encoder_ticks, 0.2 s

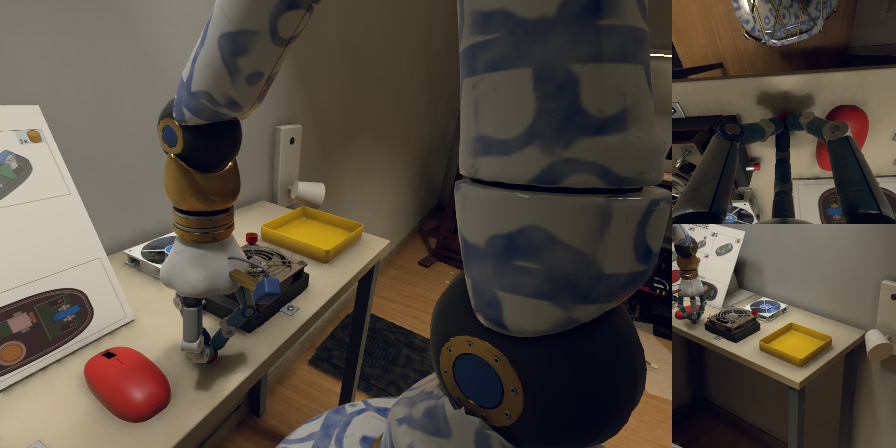R joints 34 11 20 136 -7 34 -55, 352 -82 27, 0 0 -100, 70 72 0, 6, tips 0 -9 143, 11 5 144, -11 4 144. Torso joints 423. Base. Camera 132 204 342, 25 -89 -38, -94 -31 11
2439,2171,2275,3600,1971,2430,1424,6,0,-9,143,11,5,144,-11,4,144,423,0,0,2048

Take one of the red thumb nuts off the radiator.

2466,2192,2305,3607,1942,2407,1449,0,0,-7,142,4,2,140,-4,2,140,423,0,0,2048
